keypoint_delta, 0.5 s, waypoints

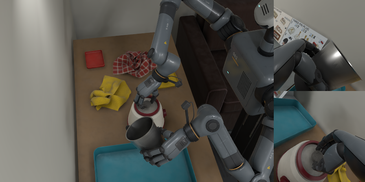R 53 1080 824, -1 100 0, -90 0 -45, 31, tips 16 22 123, 26 70 125, 6 68 124, -14 42 56. L 53 931 530, -71 62 33, 41 -1 91, 90, tips 16 24 117, 27 -83 125, 6 -82 126, -16 -83 122. Camera 1241, 1 77 64, 100 -1 0

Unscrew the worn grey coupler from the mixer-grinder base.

R501500498513499440488499559t501492500i501509500m500510500r500498507 L501499499494500487506500513t500477508i498526495m500516496r499506499
